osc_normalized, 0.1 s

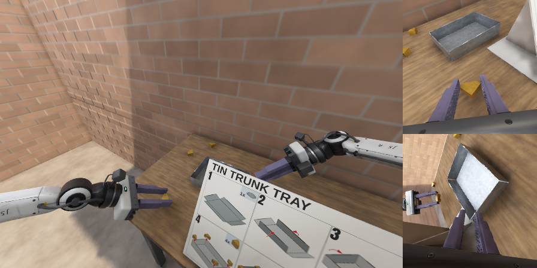R 541 -148 115, -12 78 -62, 10 -61 -79, 20. L 442 193 59, 47 -63 -62, -80 -60 0, 43. Base. Camera 158 14 531, 83 13 -54, 16 -99 0

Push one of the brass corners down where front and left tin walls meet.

[0.000, 0.000, 0.000, 0.000, 0.000, 0.000, 0.69, 0.116, -0.072, 0.027, 0.001, -0.001, -0.058, 0.48, 0.000, 0.000, 0.000]
